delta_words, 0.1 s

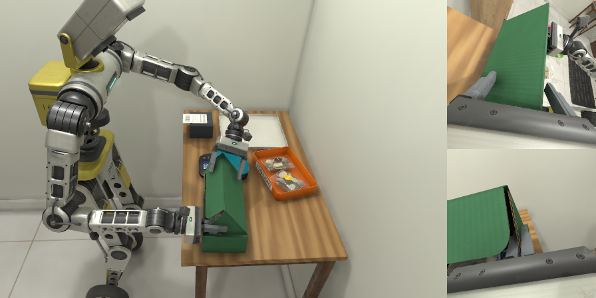R 57 849 651, 99 13 4, 4 0 -100, 2. L 61 809 857, -19 66 -72, -94 -33 -5, 97. Base. Camera 971, 4 63 77, 100 -7 0

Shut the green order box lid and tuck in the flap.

R left 1 away 1 tipaway 0 open 18 L right 1 down 1 tipaway 0 close 1
